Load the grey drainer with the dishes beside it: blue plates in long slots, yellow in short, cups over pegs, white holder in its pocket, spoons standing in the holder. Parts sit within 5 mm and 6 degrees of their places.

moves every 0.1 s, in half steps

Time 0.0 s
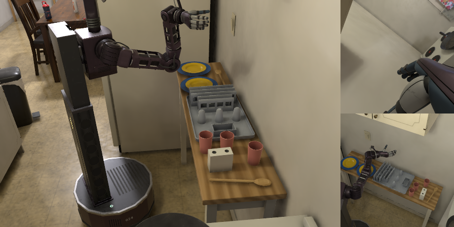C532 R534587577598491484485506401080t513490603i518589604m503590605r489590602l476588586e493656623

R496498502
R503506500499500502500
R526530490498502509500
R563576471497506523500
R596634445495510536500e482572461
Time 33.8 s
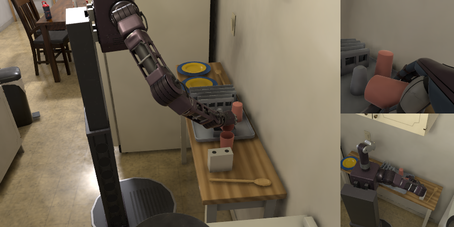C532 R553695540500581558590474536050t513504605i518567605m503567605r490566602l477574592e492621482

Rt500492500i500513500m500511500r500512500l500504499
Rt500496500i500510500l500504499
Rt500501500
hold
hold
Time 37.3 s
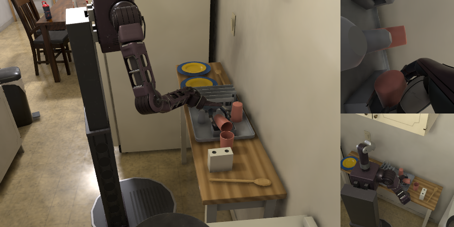C532 R551696542540576449591474532047t513506605i518565605m503567605r489566602l477564591e474646505

R499446504509500502500t500517498m500496499
R500440510521502506500t500516498i500491499m500493499l500497500
R502442517537502508500i500490499
R503448522547504511500
R503456525556506513500t499516498r501497499
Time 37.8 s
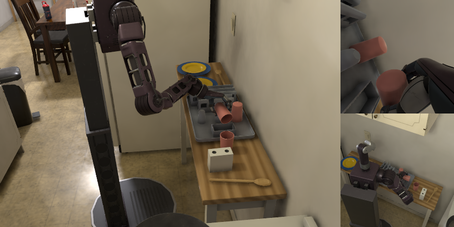C532 R551683545535588467593473525045t514508604i518565605m503567605r489566602l477561592e475643499

R502464527559506513500e502484474
R502474524559504513500
R502480524557504514500
R503482525559506515500
R503484525559506513500
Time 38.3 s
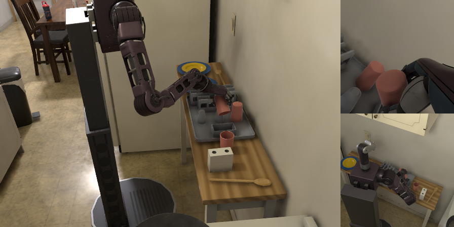C532 R551677552523597508597476509045t513508604i518564605m503566605r490565602l477561592e475640494

R500488526560506514500
R500492526557504514500
R502494524557504514500
R502502524559504513500
R502508524556506513500
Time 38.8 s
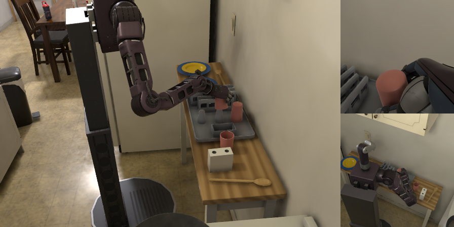C532 R551675560512580559599489494045t513508604i518564605m503566605r490565602l477561592e472639491

R502514524550506511500
R500516520541504509500
R501512516528502507500
R500506510516500505500
R501502506509500502500
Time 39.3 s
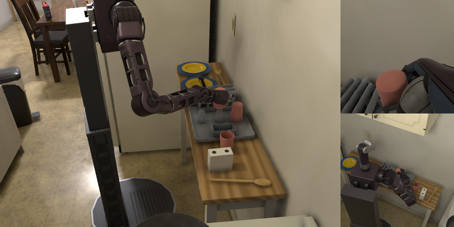C532 R551677565509559581599500489045t513508604i518564605m503566605r490565602l477561592e473639492

hold
hold
R498500503
hold
hold
R499514502494500498500
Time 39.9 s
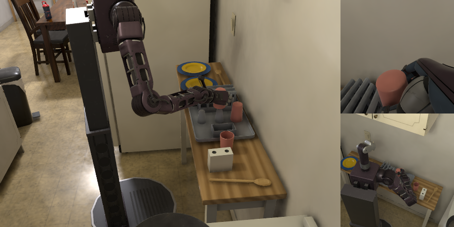C532 R551677565509557582599500489045t513508604i518564605m503566605r490565602l477561592e473639491

R498530503491500495500
R498546503491500495500
R498554503
R502558501
R502556501t498517498i500492499m501494499r500499500
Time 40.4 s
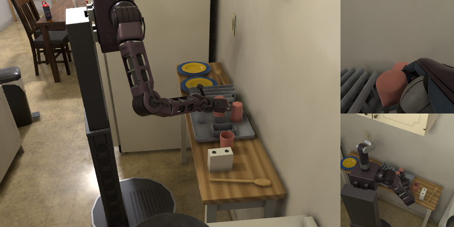C532 R551689565510561579599497490045t513508604i518564605m503566605r490565602l477561592e473641495

R502544501
R499534502
R499526502
R499522502t500512499i499494499m500495499
R499514502t500504500i500498500m500498500r500499500
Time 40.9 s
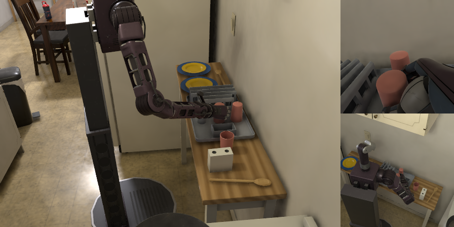C532 R551697565510561579599497489045t512508604i518564605m504567605r490566602l477561592e476642498

R499506502t500499500i500501500m500501500r500501500l500501500
R499502502t500497500i500503500m500503500r500504500l500504500
Rt500496500i500505500m500505500r500506500l500506500
Rt500492500i500513500m500510500r500510500l500516499
Rt500496500i500510500m500508500l501513499
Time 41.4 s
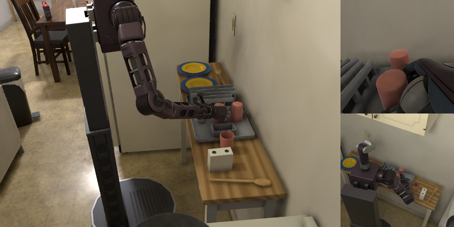C532 R551698565510561579599497489057t512502604i518571606m503573606r490572602l476569592e476642498

Rl501508499
R498488496t501500500i499502500m500503500r500503500l501502499
R498470486l500502499
R496452476t500496500i500505500m500505500r500506500l499505498
R493438469499500502500t500496500l500504499
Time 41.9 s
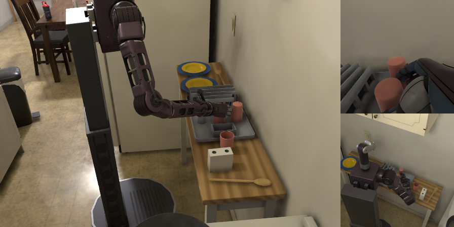C532 R551691562510561578599497489070t513498604i518581606m503581606r490581602l477580589e474641495

R497428468499498512500
R501418470497496523500l500502499e535432429
R505414468496494538500e559408424
R505410461495496549500e569392427
R501422447498506554500e555392436
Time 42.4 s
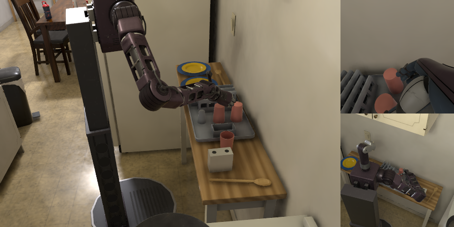C532 R551671552491564576597524491074t513496604i518583606m503583605r490583602l477581589e482624479

R495446428502520552500
R491472417503536538500
R486492413501548521500
R480508421499556504500
R479514433496556492500
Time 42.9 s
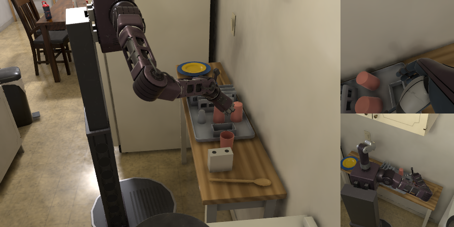C532 R548667532506561579580545459074t513496604i518583606m503583605r490583602l477581589e480607467

R478520440494556482500
R479526443490556480500
R479534446487556477500
R478544450483556476500
R477554454480554477500
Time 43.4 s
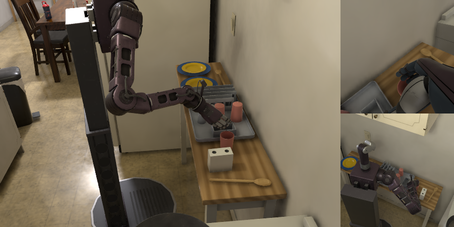C532 R545675517551563559558526423074t513496604i518583606m503583605r490583602l477581589e454625475

R478562460477552477500
R477562467476548476500
R480558474477544477500e446572638
R485548481482536484500
R491536488489526489500
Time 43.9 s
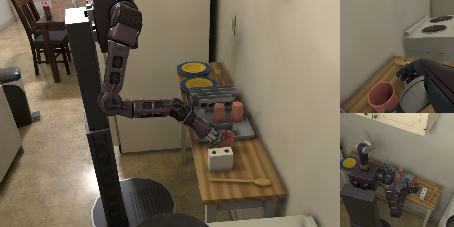C532 R541687507577559525529503404074t513496604i518583606m503583605r490583602l477581589e437645505

R496524495492516494500
R497512500495508496500
R499504502
hold
hold
hold
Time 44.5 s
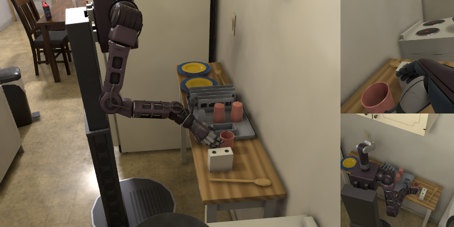C532 R540690506580557520524500403074t513496604i518583606m503583605r490583602l477581589e436647512

R514510508t500504501r500498500l499500500
R526518512t500509501i500497501m500498500
R535524514t500503500i500499500m500499500
R536524513t500506501i500497501m500498500r500496500l500499500
R533522510t500499499i500498499m500496500
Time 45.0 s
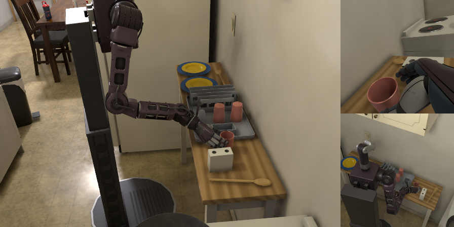C532 R546694509580557520524500403066t513502605i518581606m503581605r490581602l477579590e442650516

R527520508
R521516506i500499499
R518512506t500502500r500496500l499499500
R511508506t500509501i500497501m500497500r500495500l499498501
R505504504t500506500i500495500m500495500r500495500l499495500
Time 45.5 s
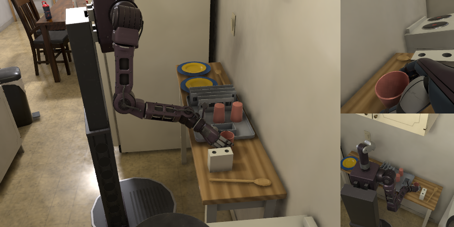C532 R552698510580557520524500403061t513504605i518578606m503577605r490575602l477574592e448652519

Rm500495500r500495500
Rt500502500m500495500r500495500
Rt499504500i500496500m500495500r500495500l500496500
Ri500495500m500495500r500495500l500495500
Rt500499500i500495500m500500499r500498500l500495500
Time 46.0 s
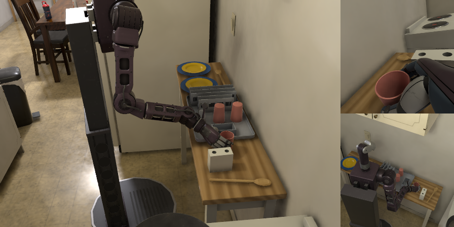C532 R552698510580557520524500403050t513508605i518571605m503571606r490568602l477567592e448652519

Ri500495500m500501500r500501500l500495500
Rt500503500i500499500m500499500r500499500l500501500
R500488503t500511499i500498500m500497500
R500466503t501517498i500495499m500495499e493494479
R499454507493496502500i500493499m500495499r500498500
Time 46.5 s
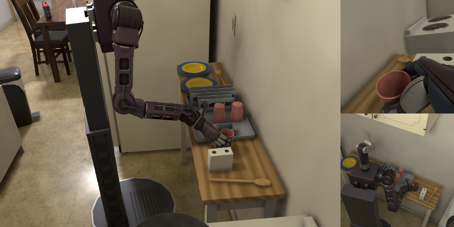C532 R552694510579557519524500403047t513510604i518569605m503571605r489568602l477566592e448651518

R499458514484488508500t500515498i500491499m500493499l500499500
R502472524473480512500
R502486530463472515500t500515498r500497500
R502494537458468515500l500499500
R502498540456466517500
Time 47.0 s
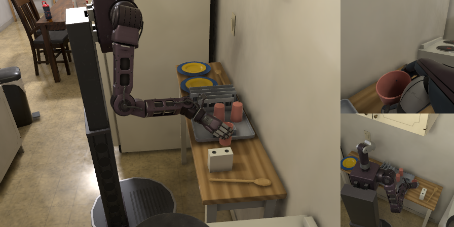C532 R551689517569571517544478413047t513510604i518569605m503570605r489568602l477565592e448649511

R502498540456466517500e521492470
R502498540455468518500e523492470
R502498540454468517500
R502500540456466517500
R501500541456466517500
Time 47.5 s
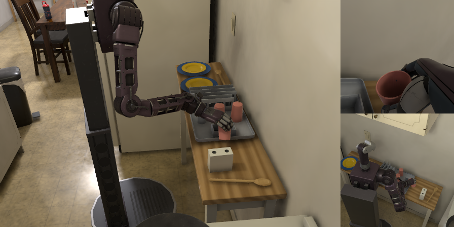C532 R551690525554584504570458443047t513510604i518569605m503570605r489568602l477565592e453648505

R501500541456466517500
R501500541455466518500
R502500540455468518500
R502500540455468518500
R501500541455466518500e542494492
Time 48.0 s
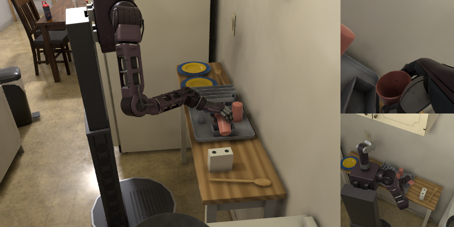C532 R551690535542589483588455484047t513510604i518569605m503570605r489568602l477565592e461647503

R500500543455466518500e542494495
R501502541456468517500t499515498r501497499e540496501
R500502538459470516500
R500502536463472515500
R499500530470476512500
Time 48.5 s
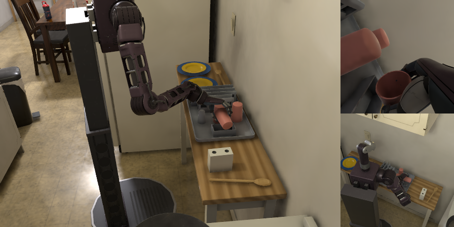C532 R551690543537585462592469522047t513510604i518569605m503570605r490568602l477565592e470646503

R498500522478484508500
R499500512488490506500
R499500507493496502500
hold
hold
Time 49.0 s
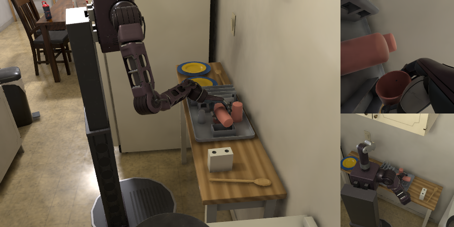C532 R551690545537582457592474530047t513510604i518569605m503570605r490568602l477565592e473646504

hold
R499510502497500500500
R499520502494498498500
R498526503494498498500
R499522502496500499500
R499520502
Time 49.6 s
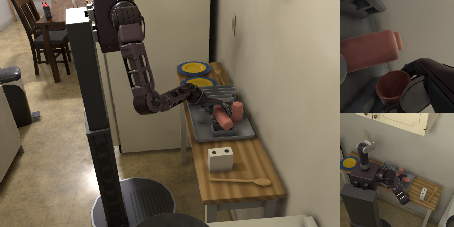C532 R551695545538581455592474531047t513510604i518569605m503570605r490568602l477565592e472647506

R500516503498500499500t499512499i499494500m500495499r500498500
R500510503t500504500i500498500m500498500r500499500
R499504502t500499500i500501500m500501500r500501500l500501500
R499502502t500497500i500503500m500503500r500503500l500504500
Rt500496500i500505500m500505500r500506500l500506500
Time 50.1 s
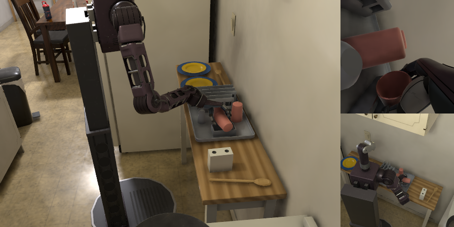C532 R551697545539580454591474531051t513507604i518570605m503571605r490569602l477566592e472647507

Rt500492500i500508500m500508500r500509500l500513498
Rt500494500i500506500m500505500
hold
Rl500502500
hold
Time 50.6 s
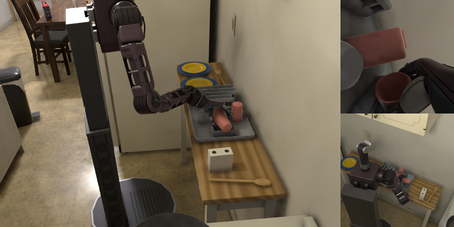C532 R551697545538580454591474531064t513501604i518578605m503578605r490578602l477579590e472647507

hold
R498498499508498503500
R499498494516496505500
R501496488528492509500
R501494486536490513500
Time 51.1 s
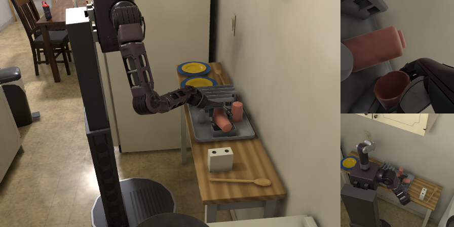C532 R551697544537586464591474531065t513500604i518578605m503578605r490578602l477579590e472646503

R502494484546488516500e510460432
R502494481551486517500
R502494481555484517500
R502494481555484517500
R504496485555486517500
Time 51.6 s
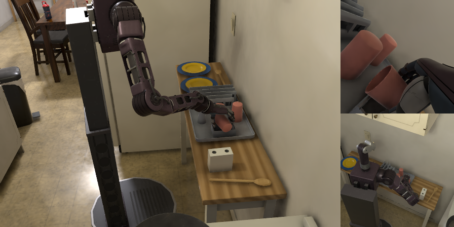C532 R551696541525597508591474531065t513500604i518578605m503578605r490578602l477579590e475634486

R504498488554486519500
R505500491555484517500
R505502491555484517500
R503500492551486517500
R503500492542488515500
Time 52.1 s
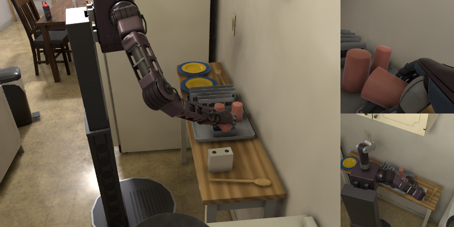C532 R552696539506585552592474531065t513500604i518578605m503578605r490578602l477579590e486623480

R501500496530492511500
R498500499521494506500t500505500i500495500m500495500r500495500l500496501
R498498503512496504500
R498500503506498502500t500505500i500495500m500495500r500495500l500496501
Rt500505500i500495500m500495500r500495500l500494500
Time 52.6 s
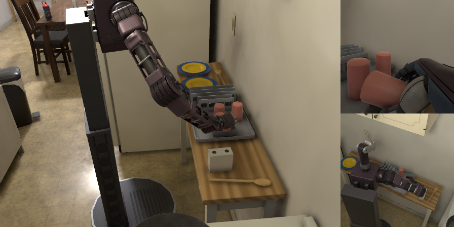C532 R552696539499575566592474531055t513505604i518573605m503573605r490573602l477575591e492622482

Rt500505500i500495500m500495500r500495500l500494500
Rt499505500i500495500m500495500r500495500l500495500
Rt499500500i500499500m500495500r500495500l500494500
Rt500501500m500499500r500495500l500496500
Rt501507500i500497500
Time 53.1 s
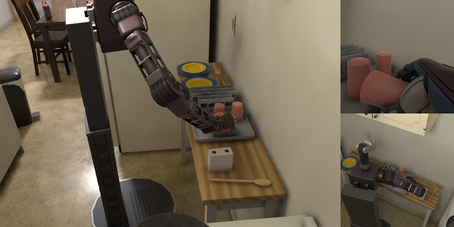C532 R552696539499575566592474531049t513507604i518569605m503568606r490565602l477565592e491622482

Rt501514499i500494500m500498499
R499486502t501517498i500492499m500496499
R499464502r500498500
R495444506495500494500t500516498i500490499m500494499l500499500
R487432513489500481500
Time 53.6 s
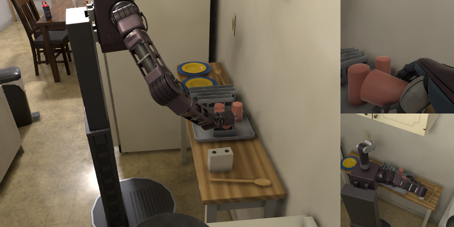C532 R552690539500576566591473531046t514510604i518569605m503568605r490565602l477565591e490618479

R480430522483500469500
R472434529476500459500m500495499r500497499
R469442534470496454500
R469452534466494453500
R471462533463492453500
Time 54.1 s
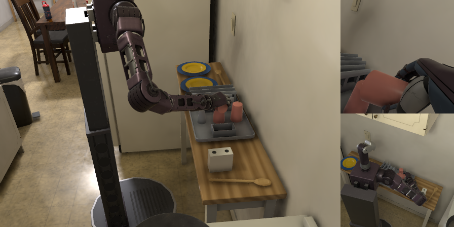C532 R547676544522583551580454539046t513509605i518568605m503568605r489564602l477564591e472623474

R470474535460490456500
R472482536458488460500
R472486536455488463500e474522518
R472490536453488466500e483516515
R471494538449488471500e493516515
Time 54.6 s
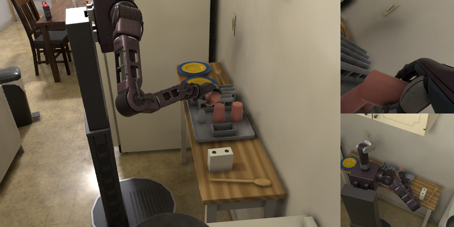C532 R540671552550584523557448564046t513509605i518568605m503568605r489564602l477564592e461630479

R471498538448490475500e500520520
R472502536447492477500
R472510536446494478500
R473522538445498480500t499516498i499491499r500498500
R476530534448502482500
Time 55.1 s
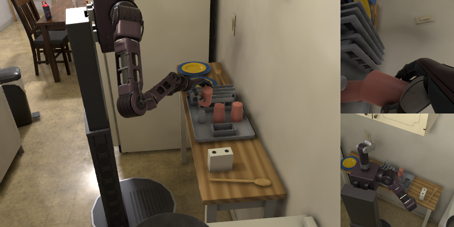C532 R533672560568572487542476587046t513509605i518568605m503568605r489564602l477564592e461638488

R479536530453504486500
R482532524460504489500
R488524519472504493500
R493516512484504495500
R498508506492502497500
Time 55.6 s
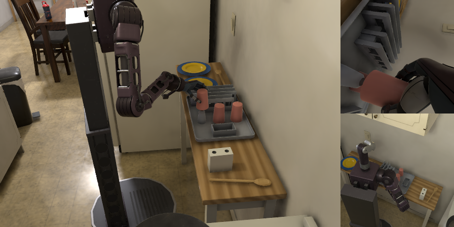C532 R529678564573558465544499590046t513509605i517568605m503568605r489564602l477564592e457646500

hold
hold
R499514502499500504500
R499530502497500508500
R500546503
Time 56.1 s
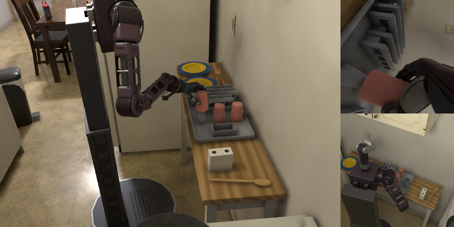C532 R529681564572559463544502590046t513509605i517568605m503568605r489564602l477564592e457646501

R500554503499500504500
R499558502
R499554502e499504512
R499544502t498516498i500491499
R500534503
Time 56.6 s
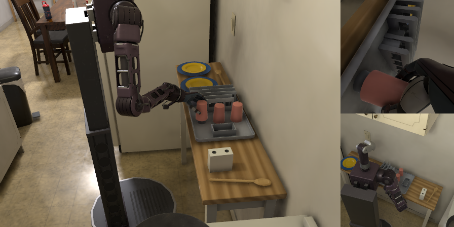C532 R529694564571560463544503590046t513509604i517568605m503568605r489564602l477564592e456647504

R500526503
R500522503t499512499i500493500m501496500
R500514500t500504500i500498500m500499500r500499500
R500506500t500499500i500501500m500501500r500501500l500501500
Rt500497500i500503500m500503500r500503500l500504500
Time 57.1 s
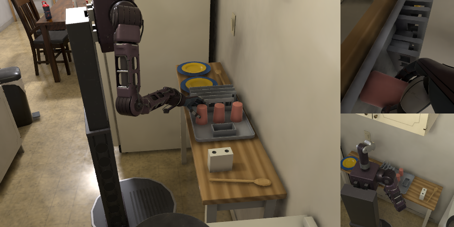C532 R529699564571560463544503590048t512508605i517569605m503568605r489565602l477564592e455648506

Rt500496500i500505500m500505500r500506500l500506500
R500500503t500492500i500509500m500509500r500512500l500512499
Rt501495500i500506500m500507500
hold
R495490504t500499500i500502500m500502500r500503500l501502500
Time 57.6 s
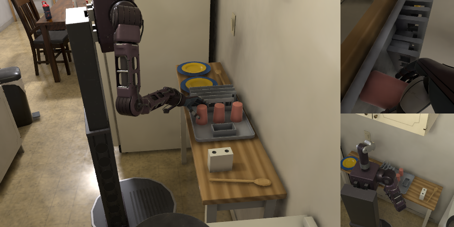C532 R529699564571560463544503590063t513501605i517577605m503577605r489577602l477577591e455648506

R485472509t500499500r500502500
R476452512t500503500i500498500m500499500r500499500l500501500
R473438512501498498500t500509500i500495500m500497499r500499500
R476428494505494494500t500502500i500499500m500499500
R487420467510486487500t500498500i500501500
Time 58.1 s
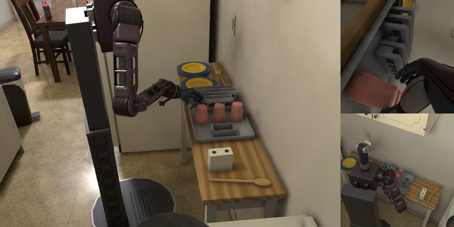C532 R524689566572560465543502590057t513505605i517575605m503576605r489577602l477578590e452646502

R498416438515480484500
R504420420518476484500
R508430405518474484500e499396380
R510444399518474486500
R511460402517474491500
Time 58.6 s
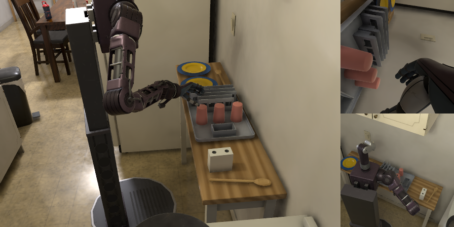C532 R525668546584553489523482596062t513502605i518577605m503577605r489577602l477578590e451625475

R510478412512476497500
R508494415506480502500e375526560
R505504405501484508500e407536564
R507504394500482510500
R513510386496480515500
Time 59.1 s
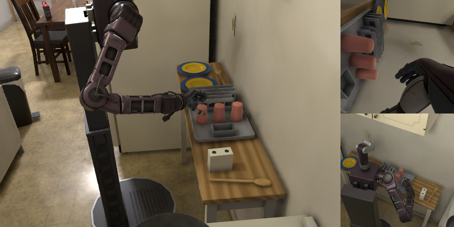C532 R527666523583555508506477597062t513502605i518577605m503577605r489577602l477578590e430625481

R518516382494480521500
R519528388488482526500
R517544397482484526500
R514560410476486527500
R513572421475488526500
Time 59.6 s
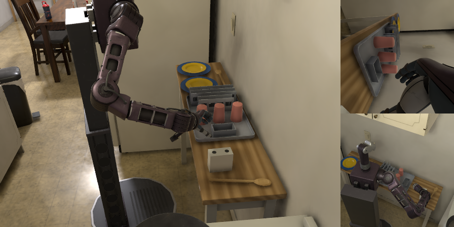C532 R530673497570570514495485599062t513502605i518577605m503577605r489577602l477578590e444617470

R510568435477490523500
R508554453481494518500
R505534471487496513500
R501516488492498507500
R500506497
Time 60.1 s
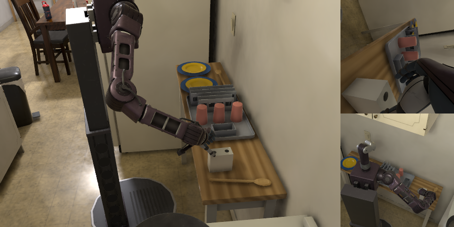C532 R532687484557582507489499599062t513502605i518577605m503577605r489577602l477578590e456616469

hold
hold
hold
R510510503t500502500i500499500m500499500r500499500l500499500
R519522502t500507500i500496500m500498499
R526532502t500502500i500499500m500499500
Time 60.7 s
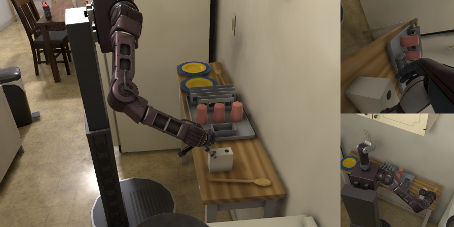C532 R533690484557582506489500599059t513504605i517575605m503576605r489577602l477577591e458618470

R526534502t500507500i500496500m500497500r500496500l500498501
R522530504t500501500i500499500m500499500
R518524504t500507500i500496500m500498500
R515520504t500498500i500499500
R512516504t500503500i500496500m500495500r500495500l500495500
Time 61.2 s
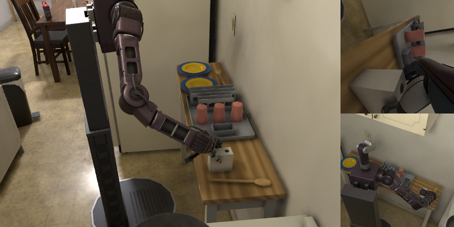C532 R538697484557582506489500599050t513510605i517572605m503574605r489573602l477575592e465624474

R508510503t500503500i500496500m500495500
R503504502t500503500i500496500m500495500r500495500l500496500
Rt500504500i500495500m500495500r500495500l500496500
Ri500495500m500495500r500495500l500495500
Rt500499500i500498500m500495500r500495500
